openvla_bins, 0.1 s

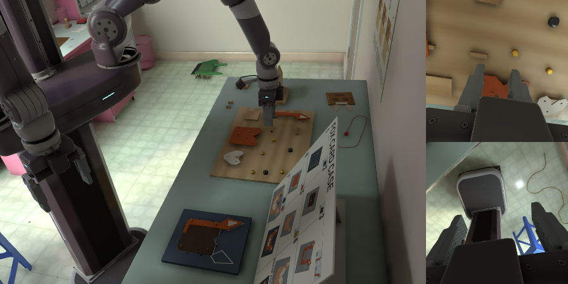R -321 107 808, 11 80 59, -65 50 -57, 94. L 186 -77 1213, 11 81 58, -28 58 -76, 36. Base. Camera 746, -11 -80 -59

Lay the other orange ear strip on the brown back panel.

128 128 128 128 128 128 255 138 119 142 128 128 128 97 128 128 128
